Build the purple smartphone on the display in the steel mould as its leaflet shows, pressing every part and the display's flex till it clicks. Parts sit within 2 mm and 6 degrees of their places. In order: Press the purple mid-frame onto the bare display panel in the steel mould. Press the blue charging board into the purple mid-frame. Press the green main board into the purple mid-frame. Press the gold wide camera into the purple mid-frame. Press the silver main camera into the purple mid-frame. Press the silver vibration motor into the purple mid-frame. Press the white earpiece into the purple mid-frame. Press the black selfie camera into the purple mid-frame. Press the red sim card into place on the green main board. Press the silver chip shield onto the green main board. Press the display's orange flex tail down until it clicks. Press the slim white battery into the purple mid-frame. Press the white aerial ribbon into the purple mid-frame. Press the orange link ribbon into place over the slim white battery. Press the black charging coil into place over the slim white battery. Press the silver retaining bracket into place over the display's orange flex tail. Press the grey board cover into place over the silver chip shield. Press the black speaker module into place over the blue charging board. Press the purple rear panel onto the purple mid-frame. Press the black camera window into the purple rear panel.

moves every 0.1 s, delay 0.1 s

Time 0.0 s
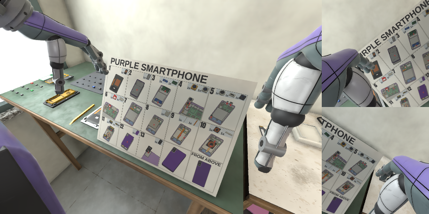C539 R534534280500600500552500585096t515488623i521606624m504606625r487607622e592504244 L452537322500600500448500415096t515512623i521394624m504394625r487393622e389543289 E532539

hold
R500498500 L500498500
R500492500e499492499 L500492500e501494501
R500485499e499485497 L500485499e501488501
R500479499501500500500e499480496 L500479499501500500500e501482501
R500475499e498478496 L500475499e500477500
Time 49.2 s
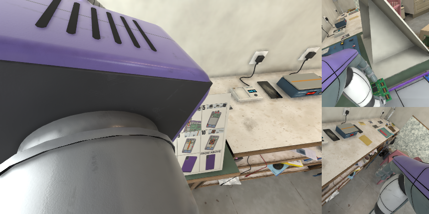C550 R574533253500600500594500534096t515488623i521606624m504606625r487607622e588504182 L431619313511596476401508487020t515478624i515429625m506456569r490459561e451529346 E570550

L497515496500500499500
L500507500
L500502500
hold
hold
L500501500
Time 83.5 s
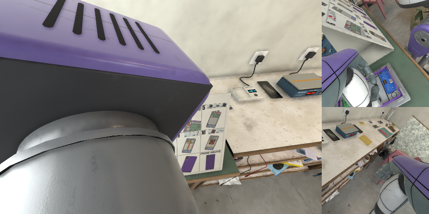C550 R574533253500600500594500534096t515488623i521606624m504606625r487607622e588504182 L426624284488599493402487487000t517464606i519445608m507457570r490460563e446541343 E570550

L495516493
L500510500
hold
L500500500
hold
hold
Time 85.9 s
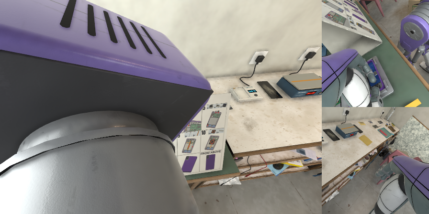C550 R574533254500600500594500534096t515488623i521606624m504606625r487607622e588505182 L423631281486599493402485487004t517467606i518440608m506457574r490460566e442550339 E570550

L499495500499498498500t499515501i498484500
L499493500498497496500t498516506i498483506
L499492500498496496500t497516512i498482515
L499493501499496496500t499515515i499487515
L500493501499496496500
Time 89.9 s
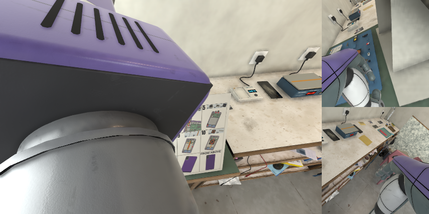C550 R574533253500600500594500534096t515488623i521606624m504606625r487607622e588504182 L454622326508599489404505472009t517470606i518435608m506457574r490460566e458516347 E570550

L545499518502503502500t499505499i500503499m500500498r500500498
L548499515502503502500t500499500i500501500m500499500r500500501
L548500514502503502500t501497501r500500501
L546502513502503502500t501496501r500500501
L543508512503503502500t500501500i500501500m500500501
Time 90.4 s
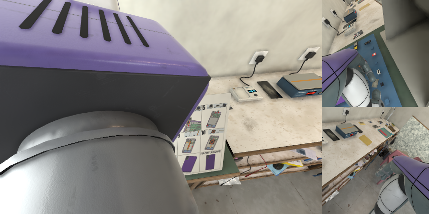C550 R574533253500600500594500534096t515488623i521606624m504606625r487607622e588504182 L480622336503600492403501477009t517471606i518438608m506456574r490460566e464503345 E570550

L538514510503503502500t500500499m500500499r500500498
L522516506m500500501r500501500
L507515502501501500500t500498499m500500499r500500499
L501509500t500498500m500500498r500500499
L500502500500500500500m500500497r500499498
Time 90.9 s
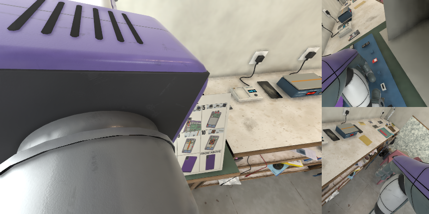C550 R574533254500600500594500534096t515488623i521606624m504606625r487607622e588504182 L493629340500600495402499481008t517470606i518438608m506456574r490460565e462508347 E570550

Lt500499501i500499500m500500501r500500501
hold
L500501499
L500503495m500500501
L501505492
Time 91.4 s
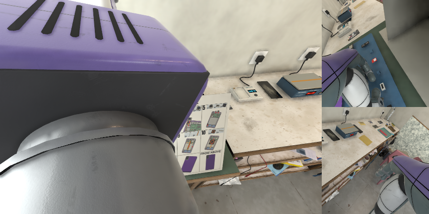C550 R574533254500600500594500534096t515488623i521606624m504606625r487607622e588504182 L493629339500600495402499481007t517469607i518437608m506456574r490460566e462509347 E570550

L501505494
L501505498
L500504500
L500503500
hold
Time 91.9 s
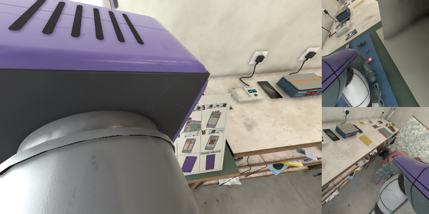C550 R574533253500600500594500534096t515488623i521606624m504606625r487607622e588504182 L493632337500600495402499481007t517469607i518437608m506457574r490460566e461512347 E570550

hold
Lt500498500i500502500
Lt500498499i500502499m500500499r500500499
Lt500498500i500502500m500500501r500500501
Lt500499499i500501499m500500499r500500499
Lt500499500i500502500m500500501r500500501
Lt500497500i500505500
Lt500497501
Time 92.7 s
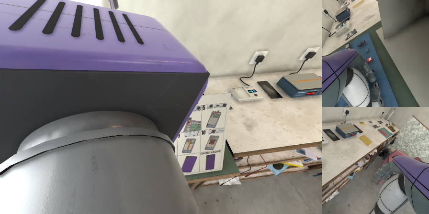C550 R574533253500600500594500534096t515488623i521606624m504606625r487607622e588504182 L493632337500600495402499481004t517467606i518439607m506457573r490460566e461512347 E570550

Lt500497500i500505500
Lt500500499i500501499r500500499
Lm500500498r500500498
Lr500500497
Lt500498499i500502499m500500497
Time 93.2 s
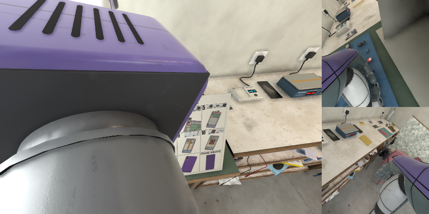C550 R574533254500600500594500534096t515488623i521606624m504606625r487607622e588504182 L493632337500600495402499481002t517466606i518442608m506457574r490460565e461512347 E570550

hold
L500499500r500499499
L500498500m500500499
L500495500
L500492500
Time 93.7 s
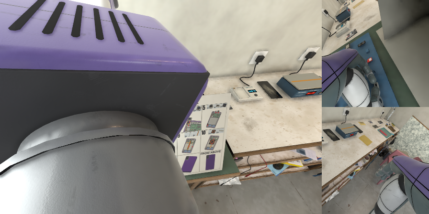C550 R574533253500600500594500534096t515488623i521606624m504606625r487607622e588504182 L493631337500600495402499481002t517466606i518442608m506457571r490459563e461511347 E570550

L500489500
L500488500
L500492500
hold
hold
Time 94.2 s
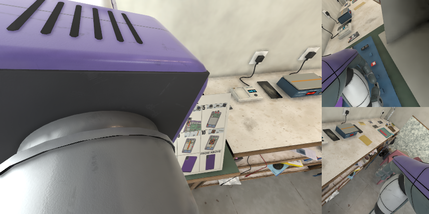C550 R574533253500600500594500534096t515488623i521606624m504606625r487607622e588504182 L493627337500600495402499481002t517466606i518442608m506457571r490459563e463506346 E570550

L495493499
L487485497
L472486493500499499500
L458493489
L451498488500499499500
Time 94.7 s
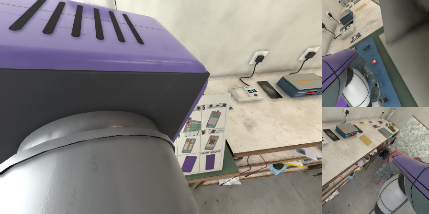C550 R574533253500600500594500534096t515488623i521606624m504606625r487607622e588504182 L484622335501600495402500480002t517466606i518442608m506457571r490459563e464502345 E570550

L450500487500499499500
L451501486500499499500
L450501486500499499500
L450501485500499499500
L452501484500498499500
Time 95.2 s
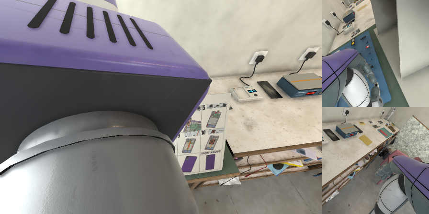C550 R574533253500600500594500534096t515488623i521606624m504606625r487607622e588504182 L457621328504600495402503478002t517466606i518442608m506457571r490459563e460509346 E570550

L452501482
L454503482500499499500
L457510482
L463517485501499500500
L478519491501499500500
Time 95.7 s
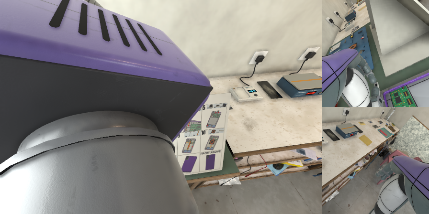C550 R574533253500600500594500534096t515488623i521606624m504606625r487607622e588504182 L433624318506600495403505476002t517466606i518442608m506457571r490459563e452528346 E570550

L493517497
L500509500
hold
hold
hold
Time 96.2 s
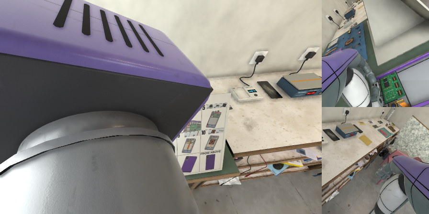C550 R574533253500600500594500534096t515488623i521606624m504606625r487607622e588504182 L429630317506600496403505475002t517466606i518442608m506457570r490459563e448537344 E570550

L500502500
L500504501500501500500
L500504501
L500503500
Lt500499500i500501500
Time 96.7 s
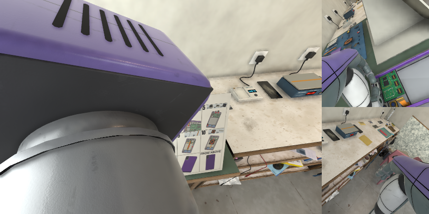C550 R574533254500600500594500534096t515488623i521606624m504606625r487607622e588504182 L429631317506600496403505476002t517466606i518442608m506457570r490459563e448537344 E570550

Lt500501500i500499500
Lt500502500i500498500
Lt500503500i500497500
Lt500501500
hold
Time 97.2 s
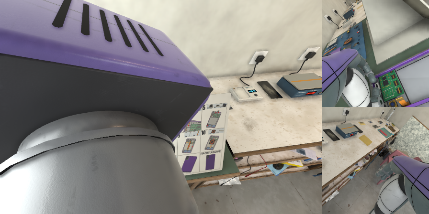C550 R574533253500600500594500534096t515488623i521606624m504606625r487607622e588504182 L429631317506600496403505476005t517468606i518440608m506457570r490459563e448538344 E570550

hold
hold
hold
Li499499500
hold
hold
hold
hold
hold
Li500501500
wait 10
L501499500
L501498499500501500500t500497500i500502500m500500504r500501503
L500499494500506501500t500498499m500500503
L499500490500510501500m500499501r500500501
L499501492500507501500t500497500i500504500m500499501r500500501
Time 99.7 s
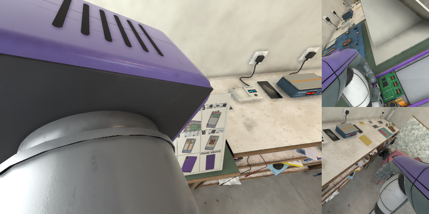C550 R574533253500600500594500534096t515488623i521606624m504606625r487607622e588504182 L429631316505600496402504480003t517466606i518440608m506457573r490460565e448537344 E570550

L498501497t500497501
L498502499t500497501
L499502500t500500499i500501499
L500501501i500501499m500500499r500500498
Lt500501500i500501500m500500501r500500501
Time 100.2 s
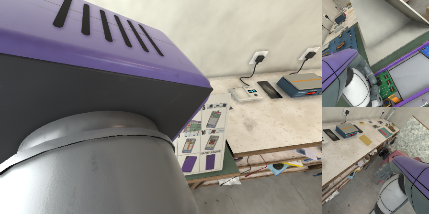C550 R574533253500600500594500534096t515488623i521606624m504606625r487607622e588504182 L428631314504600496401504486000t517463606i519444608m506456574r490460566e448538344 E570550

L500500501500501500500i500501500m500500499r500500499
Li500501500m500500499r500500499
Lt500498500i500499500m500500501r500500501
Li500501500m500500501r500500501
Li500499500
hold
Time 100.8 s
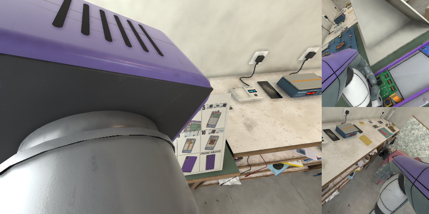C550 R574533253500600500594500534096t515488623i521606624m504606625r487607622e588504182 L428632314504600495401504487000t517463606i519444608m507457574r490460566e448537344 E570550

L500500501
hold
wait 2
L500500499
L501500497
L502500498
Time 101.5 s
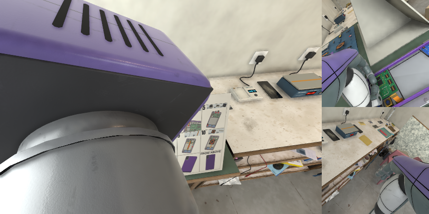C550 R574533253500600500594500534096t515488623i521606624m504606625r487607622e588504182 L428632314504600496401504487000t517462606i519444608m507456574r490460566e448537344 E570550

L502500500
hold
L501500501
hold
L500500501
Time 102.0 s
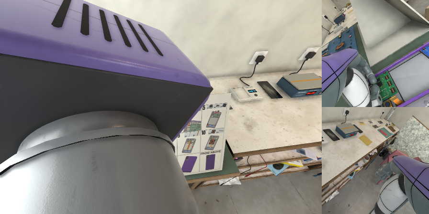C550 R574533253500600500594500534096t515488623i521606624m504606625r487607622e588504182 L429632314504600495401504487000t517462606i519444608m507456574r490460566e448537344 E570550

hold
hold
hold
hold
L500500501
hold
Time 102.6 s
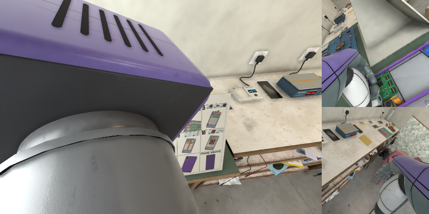C550 R574533253500600500594500534096t515488623i521606624m504606625r487607622e588504182 L429632314504600496401504487000t517462606i519444608m507456574r490460566e448537344 E570550

L500500501
hold
hold
hold
L500500499
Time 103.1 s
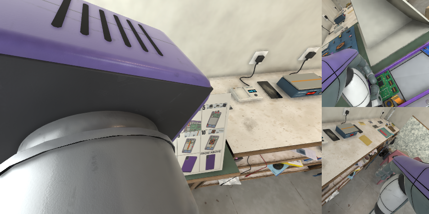C550 R574533253500600500594500534096t515488623i521606624m504606625r487607622e588504182 L429632314504600495401504487000t517462606i519444608m507456574r490460566e448537344 E570550

L500499499t500503500i499497500
L500498499
L500498500t500503500
L500497500t500507500i499493500
L500496500499499500500t499512500i498488500
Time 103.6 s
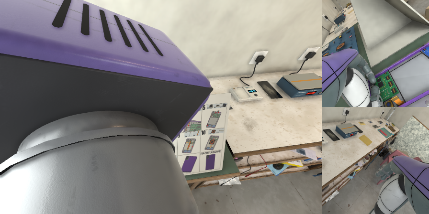C550 R574533253500600500594500534096t515488623i521606624m504606625r487607622e588504182 L429631314504600496401504487001t517465606i518441608m507456574r490460566e448536344 E570550

L500495500498499501500t499516502i498484500
L500493500498500502500t498515504i498483505
L500493501498500501500t497516512i498483514
L500493500497500501500t499514515i499489514
L499493500497500502500i500495509
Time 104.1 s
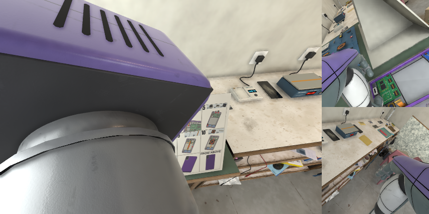C550 R574533253500600500594500534096t515488623i521606624m504606625r487607622e588504182 L429628314503600493401502486032t516485611i515419614m507456574r490460566e449533345 E570550

L498493501498500502500i500497504
L496495500498500501500
L494497500497500501500t500501501
L493499500497500502500
L492500501498500502500
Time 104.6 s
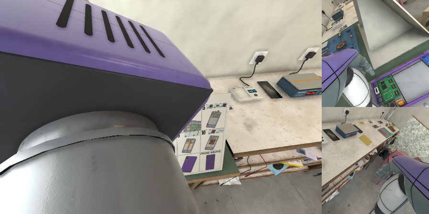C550 R574533253500600500594500534096t515488623i521606624m504606625r487607622e588504182 L427625314500599488401498486046t515494623i515411624m507456574r490460566e450530346 E570550

L492500501498500501500
L493500500497500501500
L493500500497500502500
L493500500498500502500
L493500500498500502500
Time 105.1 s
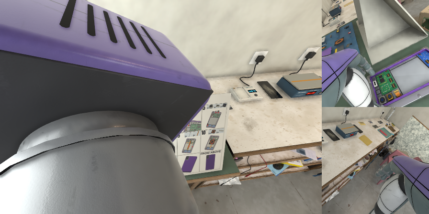C550 R574533253500600500594500534096t515488623i521606624m504606625r487607622e588504182 L423625314497598483401494486047t515495624i515411624m507456574r490460566e450531346 E570550

L493501500498500502500
L492501500497500501500
L493500500497500501500
L495500500
L496501500
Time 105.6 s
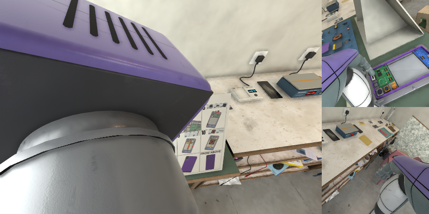C550 R574533254500600500594500534096t515488623i521606624m504606625r487607622e588504182 L419625314494597478401491486047t515495624i515411624m507456574r490460566e449532345 E570550

L498502500
L499502501
L500503501
hold
hold
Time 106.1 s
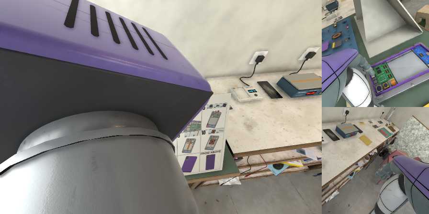C550 R574533253500600500594500534096t515488623i521606624m504606625r487607622e588504182 L418626314494597478401491486047t515495624i515411624m507456574r490460566e449533345 E570550

hold
L500501499
hold
L500501500
hold
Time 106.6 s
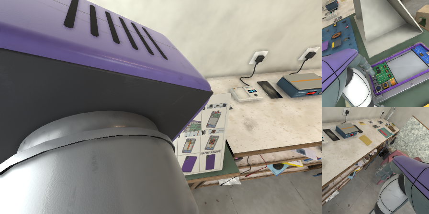C550 R574533253500600500594500534096t515488623i521606624m504606625r487607622e588504182 L418626314494597478401491486047t515495624i515411624m507456574r490460566e449534345 E570550

hold
hold
L505493501
L511486504501500500500t500499498i500503496
L523488509502499500500t500495492i500508487
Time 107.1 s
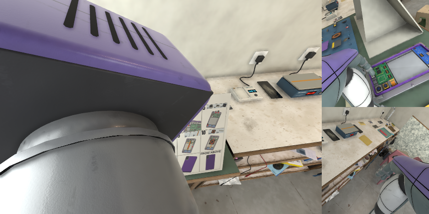C550 R574533254500600500594500534096t515488623i521606624m504606625r487607622e588504182 L419625314494597478401491486047t515495624i515411624m507456574r490460566e449532345 E570550

L535493513502499499500t500489484i501511484
L541496515502499498500t501490485i502510488
L543498516503499498500t501490490i502510495
L542500516503499499500t501490496i501510499
L541500515503499499500t501489499i501512500
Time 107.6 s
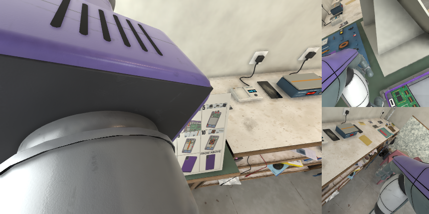C550 R574533254500600500594500534096t515488623i521606624m504606625r487607622e588504182 L437621321496598483401493484027t516483607i517425608m507456574r490460566e457518347 E570550

L541499515503500498500t501490500i501511500
L542499515503500498500i501505500
L542500515503499498500i501504500
L541500515503499498500t500495500
L541500516503499498500t499505499i500503499m500500499r500500499
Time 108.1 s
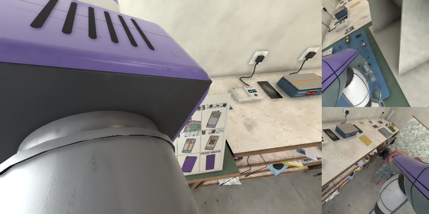C550 R574533253500600500594500534096t515488623i521606624m504606625r487607622e588504182 L460622330498599488402496483008t517470607i518438608m507456574r490460566e462506346 E570550

L540502515503499499500t500502500i500501500m499500500r500500501
L537509513503499499500t500498500m500500501
L532515511503499499500t501498499i500501499m500500499r500500499
L519517507t500499500i500500499m500500501r500500499
L506514503502500499500t500499500
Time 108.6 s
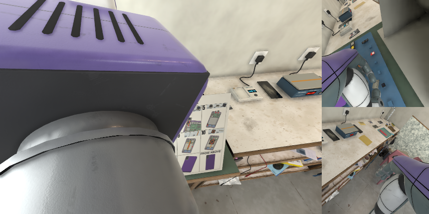C550 R574533254500600500594500534096t515488623i521606624m504606625r487607622e588504182 L481625338500600493402499481005t517469607i518440608m506456574r490460566e462505346 E570550

L501508500t500499500i500501500m500500499
Lt500498500i500500501m500500501r500500501
Lt500499499i500501500m500500499
Lt500498500m500500499r500500499
L500501500i500499500m500500501r500500501
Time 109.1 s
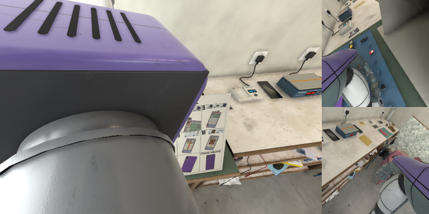C550 R574533253500600500594500534096t515488623i521606624m504606625r487607622e588504182 L483629338501600495402500481004t517467606i518441608m506457574r490460566e461509346 E570550

L500503496i500499500m500500501r500500501
L501504492500499500500r500500501
L501505494
L501506497
L500504500
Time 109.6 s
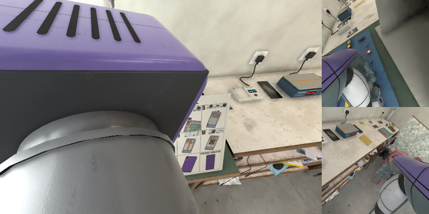C550 R574533253500600500594500534096t515488623i521606624m504606625r487607622e588504182 L483631336501600495402500480003t518466606i518440608m506457574r490460566e460511347 E570550

L500502500
L500501500
hold
Lt500498500i500502500
Lt500499500i500501500m500500499r500500499
Lt500499500i500502500m500499500
Lt500500499m500500499
Lm500500498r500500498
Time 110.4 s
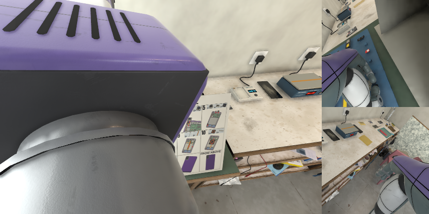C550 R574533253500600500594500534096t515488623i521606624m504606625r487607622e588504182 L483632336501600495402500480001t518465606i518441608m506456574r490460566e460512347 E570550

Lt500501500m500500501r500500501
Lt500499500i500501499m500500499r500500499
Lt500499501i500502500m500500502r500500501
Lt500496501i500504501
Lr500500501
Lt500497500i501505500
Lt500500499i500502499
Li500503498m500500498r500500499
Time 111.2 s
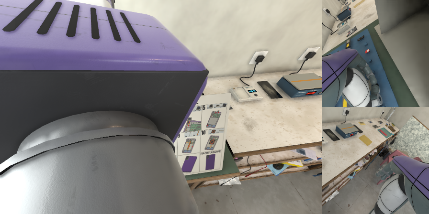C550 R574533253500600500594500534096t515488623i521606624m504606625r487607622e588504182 L483632336501600495402500480000t518463607i518444609m506457574r490460566e460512347 E570550

Li500502498m500500497r500500498
Lt500498499i500503499r500500497
Lm500500498
L500498500
L500495500
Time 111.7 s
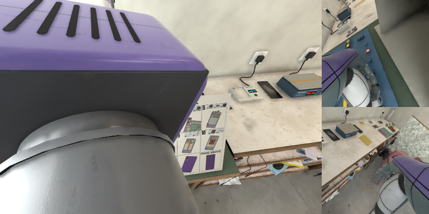C550 R574533253500600500594500534096t515488623i521606624m504606625r487607622e588504182 L483632336501600495402500480000t517464607i519446609m507457572r490460563e460512347 E570550

L500491500
L500489500
L500488500
L500493499
hold
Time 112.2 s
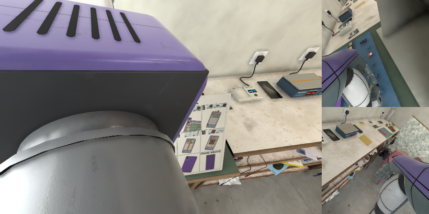C550 R574533253500600500594500534096t515488623i521606624m504606625r487607622e588504182 L483627336501600495402500480000t517464607i519446609m507457571r490460563e461507346 E570550

L500500500
hold
L499498500
L494492499
L486486496
L470487491
